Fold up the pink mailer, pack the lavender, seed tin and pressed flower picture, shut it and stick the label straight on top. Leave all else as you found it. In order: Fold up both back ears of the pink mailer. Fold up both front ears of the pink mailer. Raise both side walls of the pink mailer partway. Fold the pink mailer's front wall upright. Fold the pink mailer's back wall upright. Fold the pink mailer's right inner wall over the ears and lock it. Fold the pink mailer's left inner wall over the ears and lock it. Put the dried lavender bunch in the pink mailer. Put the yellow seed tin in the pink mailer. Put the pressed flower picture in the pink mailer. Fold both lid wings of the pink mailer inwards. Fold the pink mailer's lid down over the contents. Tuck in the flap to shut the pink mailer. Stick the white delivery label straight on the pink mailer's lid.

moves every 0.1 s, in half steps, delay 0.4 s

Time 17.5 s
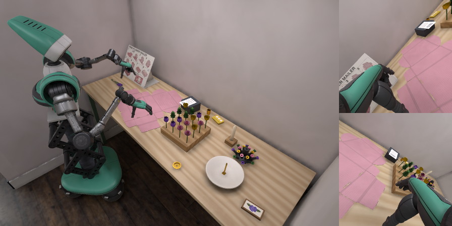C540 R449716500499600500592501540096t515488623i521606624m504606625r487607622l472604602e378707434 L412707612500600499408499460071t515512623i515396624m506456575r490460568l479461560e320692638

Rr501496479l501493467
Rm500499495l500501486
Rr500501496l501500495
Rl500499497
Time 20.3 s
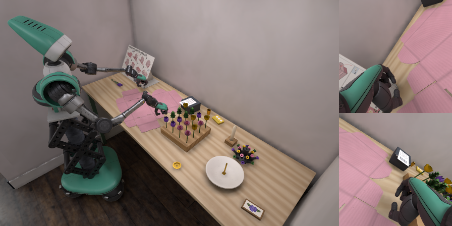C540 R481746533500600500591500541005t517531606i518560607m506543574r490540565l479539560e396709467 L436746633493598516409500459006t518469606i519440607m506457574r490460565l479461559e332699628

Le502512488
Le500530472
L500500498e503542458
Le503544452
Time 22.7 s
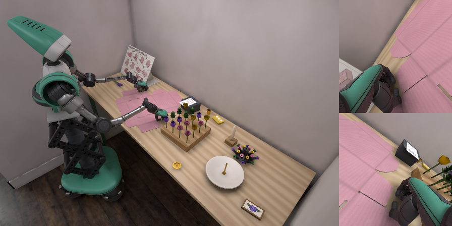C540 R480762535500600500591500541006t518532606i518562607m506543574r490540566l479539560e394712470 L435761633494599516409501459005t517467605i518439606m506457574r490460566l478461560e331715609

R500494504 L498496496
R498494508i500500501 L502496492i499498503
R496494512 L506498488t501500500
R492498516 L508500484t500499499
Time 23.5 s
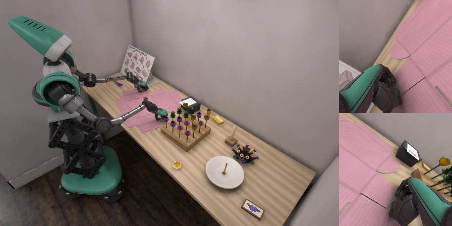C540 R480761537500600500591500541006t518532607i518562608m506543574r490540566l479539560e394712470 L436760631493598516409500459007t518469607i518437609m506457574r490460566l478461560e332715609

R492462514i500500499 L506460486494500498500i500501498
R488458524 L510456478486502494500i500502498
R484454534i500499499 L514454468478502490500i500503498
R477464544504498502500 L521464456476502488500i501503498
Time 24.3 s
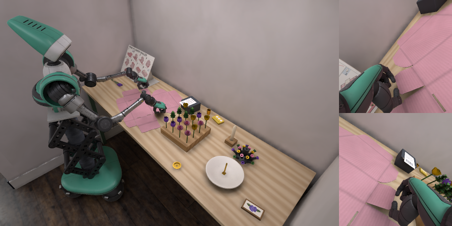C540 R477749543501600500591499541006t518532606i518563607m506543574r490540566l479539560e395711472 L439748625498600506409500458007t517468606i517436608m506457574r490460566l478461560e334714609

R475552554522498516500t501506499i501494499m500500497r500500497l501500497 L525554446474500494500t503492499i501507499l501500497e496508488
R479568548516500514500t501507499i501493499m500500497r500500497 L523570450478500496500m500500497r500500497e496508490
R489564544514500508500m500500497r500500497l501501497 L519584458484500500500m500500497r500500497l501500497e496508492
R489552538508500504500t499493503i499505503m500500502r500500502l500500502e494504512 L518568472t500500502i500501502m500500497r500500497e500502496
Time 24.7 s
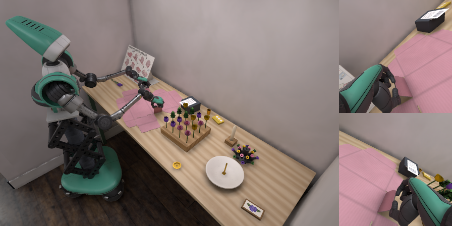C540 R472744554498599512591497541005t518533604i518563606m506543574r490540566l478539560e395711477 L444743614507599490409502459005t516467603i518438605m506457574r490460566l478461559e336714606

R488546524i498508504m500500502r500500502l500500502e498498508 L508548476496500498500t499509504i498492505m500500502r500500502l500500503e506498494
R490530510t499493503i498509504m500500503e500498504 L500530486i498490505m500499504r500499504
R498508500m500500502r500500502l500500501 L498506498i498490504
R508468482496500498500i499503502l500500501 L494470518504500502500i499493503m500500502r500500502
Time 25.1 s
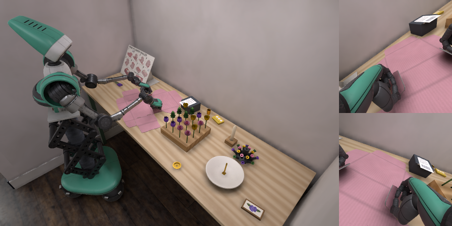C540 R468755564490597523591500541000t518540603i519555604m506543570r491540562l479539556e391714481 L449754604510597477409500459000t518459603i519445604m506457570r490460562l479461556e336715605

R519438462492500498500 L485440540506500504500i499495502
R527432438490500496500 L473432562510500504500m500501501
R529452420488500494500i500498499 L457450575512500506500i500502499
R517474408486500494500i500497498 L439474571514500508500i500504499
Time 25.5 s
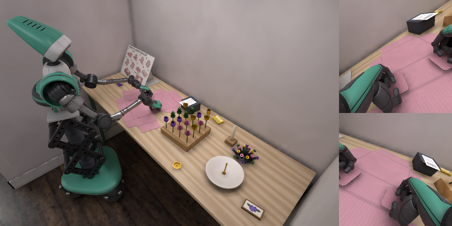C540 R466759565490597523591500541007t517532606i517564608m506543574r491540565l479539559e391714482 L449758602511597477409500459006t517468606i518437608m506456573r490459565l479461559e336715604

R499488404486500494500 L425488561516500508500i501504499
R477498404486500494500i500498499 L413496545516500508500
R461500407486500496500 L406498531516500508500i500501499
R437502425488498496500i500499500 L402502503
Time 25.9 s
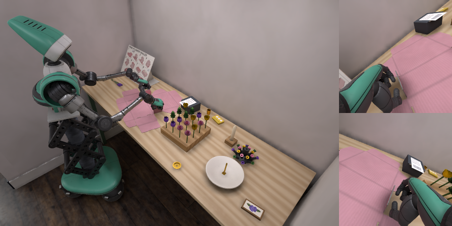C540 R472748552494598516591499541007t517532606i517565609m506543574r491540566l479539559e394712475 L442747615507598484409500458008t517469607i517435609m506457574r490460566l479461560e333713611

R419504441492498498500 L400504479506502504500
R409508451494500500500 L401506463504502502500
R407508451496500500500 L403506459504500502500e408496507
R407508453496500500500 L405508459
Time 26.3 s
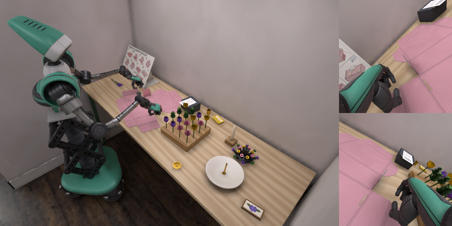C540 R467747532497600507591500541006t517532606i518563608m506543574r491540566l479539559e389713460 L424746624503600495409500458006t517468607i518438608m506457574r490460566l479461560e319714618

R405508453496500500500 L405508459502500504500
R405508453494500500500 L403508461
R413506455 L409506463502500502500
R444504471498498500500 L440504475
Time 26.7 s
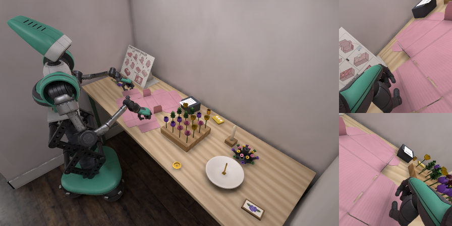C540 R449748521499600503591499541006t517532606i518562608m506543574r491540566l479539559e378714445 L404747618502600498409501459006t517468607i518438608m506457574r490460566l479461560e300715620

R478502490
R498502500498500500500 L500500500
hold
hold
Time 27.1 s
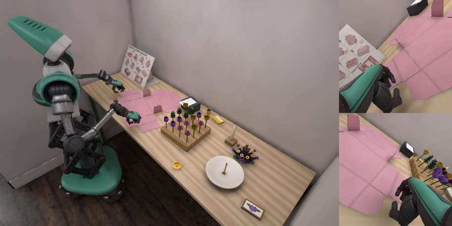C540 R431749512500600501591500541006t517532606i518562608m506543574r491540566l479539559e364711431 L385749610501600500409501459006t517468607i518438608m506457574r490460566l479461560e282711621

hold
L498500498
R498500500
hold
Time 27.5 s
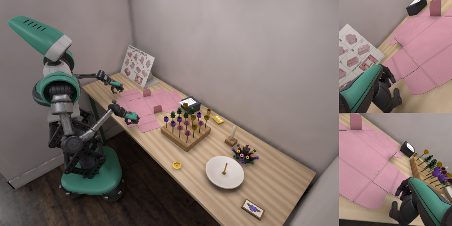C540 R430750511501600500591500541006t517532606i518562608m506543574r491540566l479539559e362710429 L385749610500600500409500459006t517468607i518438608m506457574r490460566l479461560e279710620

R498500500
hold
hold
hold
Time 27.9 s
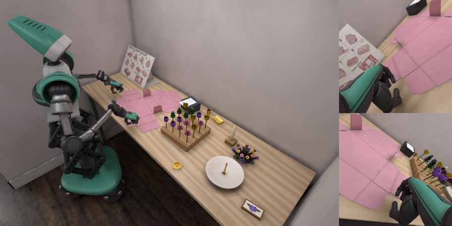C540 R430749511501600500591500541006t517532606i518562608m506543574r491540566l479539559e362710429 L384749610500600500409500459006t517468607i518438608m506457574r490460566l479461560e279710620

R500532500 L502532498
R500560500 L506560496500502500500
R498560500500502500500 L504560496
R500538500 L502538498
R500526500 L498526500
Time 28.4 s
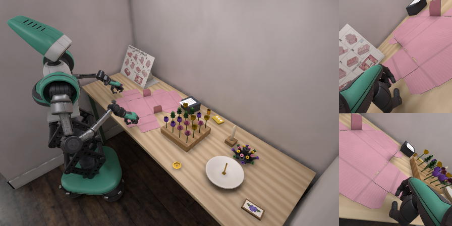C540 R429749511501600500591500541006t517532606i518562608m506543574r491540566l479539559e362710429 L384749610500600500409500459006t517468607i518438608m506457574r490460566l479461560e279710620

R500522500 L500522500
R500514500 L500512500
R498508500500500502500 L500508500
R500508500 L500508500500500502500i500500501
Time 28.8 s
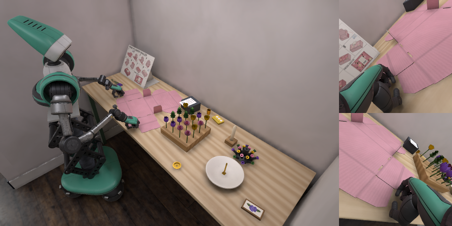C540 R429760512501600500591500541006t517532606i518562608m506543574r491540566l479539559e359712430 L385760609500600500409500459006t517468607i518438608m506457574r490460566l479461560e279712618

Lt500499500i500501500
Lt501496499i501503499m500500498r500499498l500500498
Lt501495499i501504499m500500497r500500497
R498502500t501500501 L500500498m500500497l501500497
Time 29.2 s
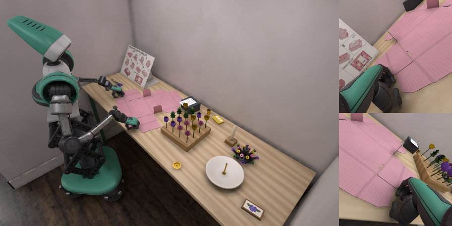C540 R429762512501600500591499541005t517532606i518562607m506543574r491540566l479539559e359712431 L385761609501600500409501459006t517468606i518438607m506457574r490460566l479461560e278712617

R498496502i500501502 L500494496m500500497r500500497
R496494508t501499501 L504494492t500501500i500500501m500500497r500500497l501499497
R494496514 L506494488t499505502i499496502m500500502r500500502l500500503
R492498514 L508498486m500500505r500500502
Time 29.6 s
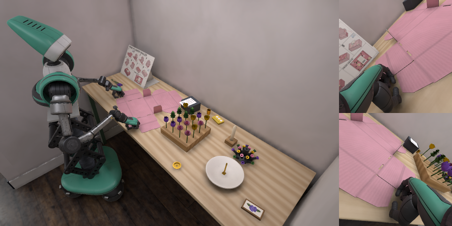C540 R429762512501600500591499541005t517532606i518562607m506543574r491540566l479539559e359712431 L385761609501600500409501459001t518465605i519440606m506457572r490460564l479461558e279712617

R492498514i500499499 L506496486l500500503
R494486512t500500499 L506486486r500500502l500500501
R494472512t501501499 L504472486t500501500
R492464514e514496500 L506464484
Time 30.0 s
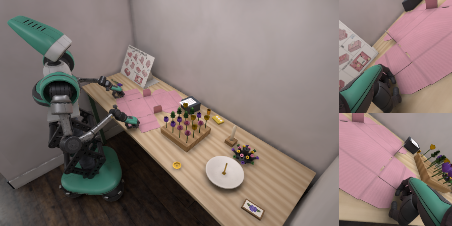C540 R429761513500600500591500541006t518531607i518563609m506543574r491540566l479539559e359713432 L386760607500600500409500459003t518466606i518440607m506457571r491460563l479461557e279713616

R490462520i500499499 L508462478i500502499
R486458528t502501499 L512458470i500503499
R479456538 L517458460
R475466548504498502500t502501500 L521468448494502500500i500503499e536518491
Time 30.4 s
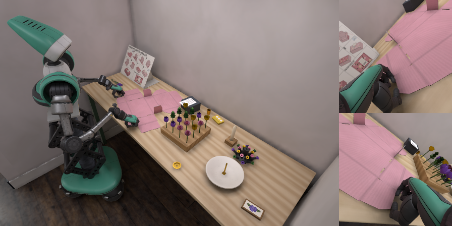C540 R428758514500600499592500540007t516531607i518563608m506543574r491540566l479539559e359713433 L386757607500600501409500459007t517468607i517436609m506457575r491460565l479461559e281714616

R471484554506498506500t502501500 L523484442490502498500i500501500
R469502558512498510500 L525502436486502496500t500497499i500503499m500500499
R469520560518498512500t503500502 L527520436480502496500t501495499i501505499m500500497r499500497l500500498
R469538558522498514500i500499503 L527536440476502494500t502492498i501507498
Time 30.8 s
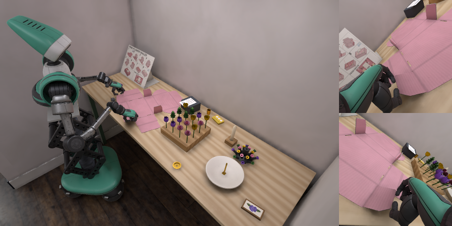C540 R426748519501600500592499540006t517532605i518563607m506543574r491540566l479539559e362714434 L389747602501600501409501458007t517469606i518437607m506457575r491460566l479461559e284715616

R473554554520498516500 L525550446474502494500i501506500m500500497l501500497
R477568546514500516500t502498504i499499504 L525560452478500494500t503498504m500500497r500500497l501499497
R485550542514500508500t501498503 L525542458484500494500t500507504i499494503m500500502r500500502l500500502
R484544532510500502500t499499501i500500499 L514544466m500500502r500500502l500500503
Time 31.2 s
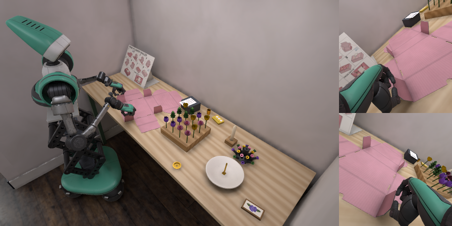C540 R421743531498599513591497540005t517533604i518563605m506543574r491540566l479539559e363718441 L393743590506599490409502459000t515464600i519441604m507457573r490460564l479461558e290719612

R488536518t498500499i500500499 L504536480m500499503l500500503
L500518492500500498500t500503501i499498501m500500502r500500502
R500504502 Lm500500502l500500501
hold
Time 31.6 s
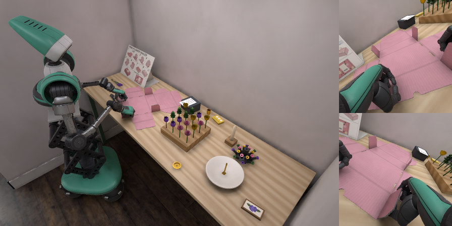C540 R417754540489597523591500541006t520532607i518562609m506543574r491540566l479539559e358721445 L398754581509597477409499459000t518463605i519442606m507457571r490460563l479461557e289722606

Ri500501500
R498506502 L500508498
R498510502 L500510498
R504482490496500500500 L494482514502500502500
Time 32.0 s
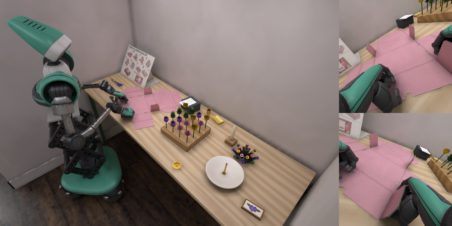C540 R416758542490597524591499541005t518532606i518562608m506543574r491540566l479539559e356722446 L398757579510597476409500459006t518468606i518438608m507457574r490460566l479461559e289723603

R514446470492500498500 L486442534506500502500
R527434444490500496500 L475434558510500504500
R535450426488500496500 L469450574512500506500
R547472421486500494500 L471472586514500506500
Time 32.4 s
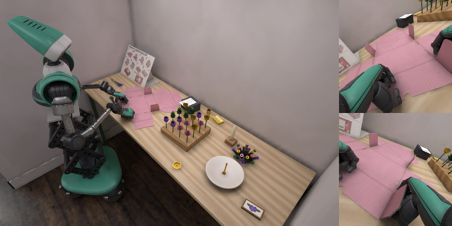C540 R415759542490597524591500541006t518532606i518562607m506543574r491540566l479539559e356722446 L398758578510597477409500459006t518468606i518438608m507457574r490460566l478461560e289723603

R559486425486500494500 L481486594514500506500
R569496431484498494500 L493496598514500508500
R579500439484500494500 L505500600514500508500
R587504449488500494500 L517504598512500506500
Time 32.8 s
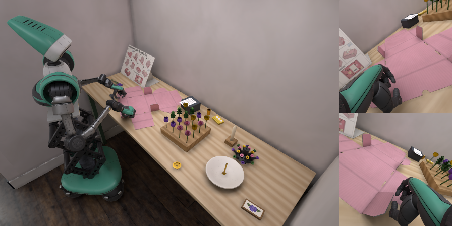C540 R421748530493598517591500540006t518532606i518562608m506543574r491540566l479539559e359718440 L393747591508598483409500459006t518468606i518438608m507457574r490460566l478461560e287719610

R591506457492500496500 L525508598510500504500
R593508459494500496500 L529508598508500502500
R593508461494500496500 L531510596506500502500
R593510459494502496500 L531510596506500502500
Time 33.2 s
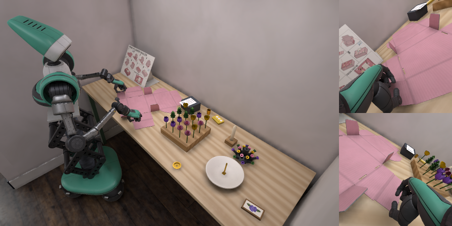C540 R436748515497600506591500541006t518532606i518562608m506543574r491540566l479539559e365713434 L392747612503600493409500459006t518468606i518438608m507457574r490460566l478461560e285713619

R591508461 L529508592
R560506475498500498500 L519506562504500500500
R524500490498500498500
R500500498
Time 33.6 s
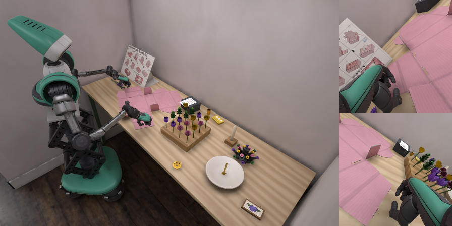C540 R455749507499600502591500541006t518532606i518563608m506543574r491540566l479539559e373710434 L399749631500600498409499459006t518468606i518438608m507457574r490460566l478461560e290710624

hold
hold
L500500500
R502500502
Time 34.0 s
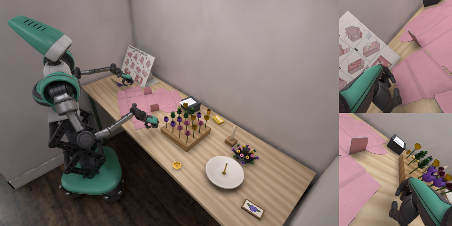C540 R465751502499600500591501541006t518532606i518563608m506543574r491540566l479539559e379708437 L402750642500600500409500460006t518468606i518438608m507457574r490460566l478461560e295709627

R502500502
hold
hold
R476508526500504500500 L512508498500504500500
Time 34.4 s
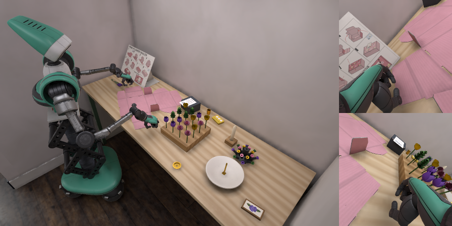C540 R465751502500600500591500541006t518532606i518563608m506543574r491540566l479539559e379709437 L402750642500600500409500460006t518468606i518438608m507457574r490460566l478461560e295709627

R453518553500508500500 L524516498500508500500
R439524569500512500500 L530522498500510500500
R441522567500512500500 L528520500500512500500
R441522567500512500500 L528520498500512500500
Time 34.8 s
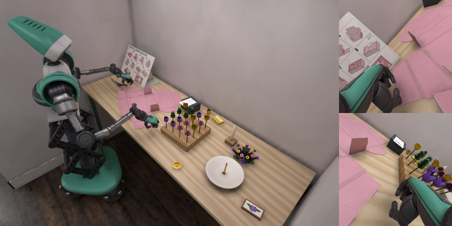C540 R465751503500600500591500540006t518532606i518563608m506543574r491540566l479539559e379709437 L402750642500600500408500460006t518468606i518438608m507457574r490460566l478461560e295709627

R445522561500510500500 L526520498500510500500
R463522539 L518520498500506500500
R486520516500502500500 L508520500
R498520500 L500520500
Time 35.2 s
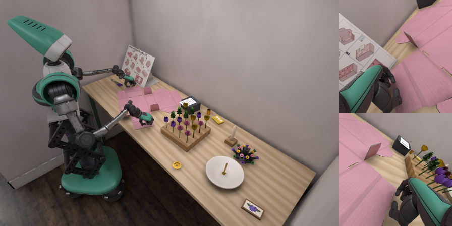C540 R453755516500600500594500533006t518532606i518563608m506543574r491540566l479539559e375715443 L408754641500600500406500467006t518468606i518438608m507457574r490460566l478461560e300710626

R500520498 L498520498
R500514500 L498512500
hold
Ri500500501
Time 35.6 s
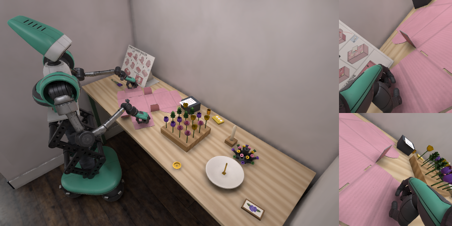C540 R447759523500600500596500529006t518532606i518563608m506543574r491540566l479539559e372719448 L411759641500600500404500470006t518468606i518438608m507457574r490460566l478461560e304710626

Li500500501
R500504498 L498504498
R504504492500498502500 L494504488500498500500
R510502486500494502500t499499501 L490504476500496500500
R516502480500494500500 L486504470500494502500
R518502478500494500500i499501502 L486504468500492502500
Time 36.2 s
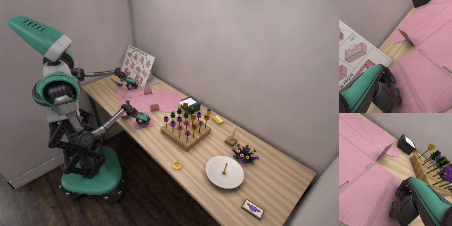C540 R447761523501600500596499529005t518532606i518562607m506543574r491540566l479539559e371719449 L411760641500600500404500470006t518468606i518438607m507457574r490460566l478461560e303711625

R518502478500492500500 L486504466500492502500
R518502478498492500500 L486504466500494500500
R518504478498492500500 L486504468500494500500
R516504480500494502500i499502501 L486504468500492502500i500500501
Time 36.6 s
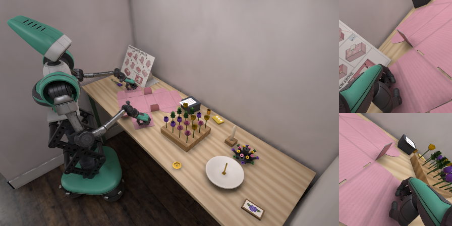C540 R449761521500600500595500532006t517532606i518562607m506543574r491540566l479539559e372718447 L409760638501600500405501468006t518468606i518438607m507457574r490460566l478461560e301712624

R518504478500494502500e512484480 L486504468498492502500
R512500478500494500500 L482500466498494502500
R484480478t501500500 L469482464500496502500
R450462477500498500500i499502501 L451462459e454488505
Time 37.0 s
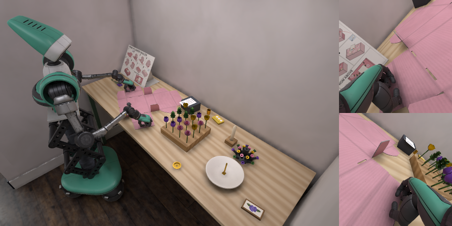C540 R452761518501600500593499537006t517531607i518561608m506543574r491540566l479539559e373716444 L407760632501600500407501463006t518468606i518438607m507457574r490460566l478461560e298714621

R418464475i500500499 L431462453
R400480475500498500500 L415478445
R394492472i500499499 L409494439i500500499
R402496475 L417494443
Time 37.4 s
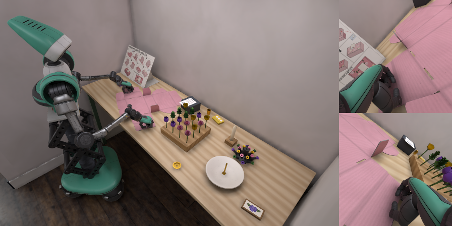C540 R453760514500600500591500540006t517531607i518563609m506543574r491540566l479539559e374713439 L403759625500600500409500459006t518468606i518438608m507457574r490460566l478461560e295715619

R436498483 L447496461
hold
R500500500498500502500
hold
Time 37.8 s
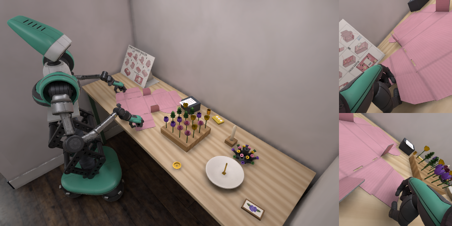C540 R435755508501600501591499541006t518531607i518563608m506543574r491540566l479539559e363709428 L387754615500600500409500459006t518468606i518438608m507457574r490460566l478461560e280711619

hold
hold
hold
R500500498 L498500498
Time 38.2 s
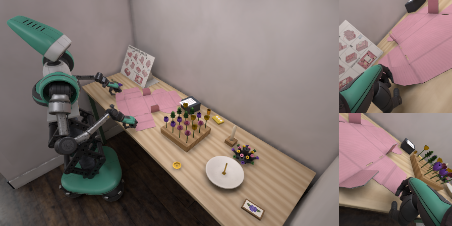C540 R427754506500600500591499541006t518531607i518562608m506543574r491540566l479539559e358706424 L380753610500600500409500459006t518468606i518438608m507457574r490460566l478461560e274709617

R500500498
hold
hold
R488498518500502500500 L506498506500504500500
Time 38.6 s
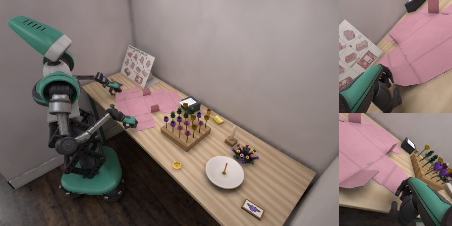C540 R427754506500600500591500541006t518531607i518562608m506543574r491540566l479539559e358706424 L380753610500600500409500459006t518468606i518438608m507457574r490460566l478461560e274709618

R475496538500506500500 L512494510500506500500
R469494552500508500500 L516494514500508498500
R469494552500508500500 L516494514500508500500
R469494550500508500500 L516494514500508500500
